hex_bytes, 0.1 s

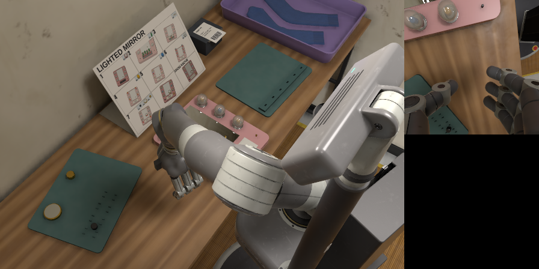R -78 1128 643, 0 100 0, 59 0 -81, 47, tips 0 -36 176, 30 33 178, 0 35 178, -30 34 178. Base. Camera 1270, 0 81 58, 100 0 0

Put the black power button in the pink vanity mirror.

7FA803802800800800B0C8008008008008008008008008008008008007E27FF8A0
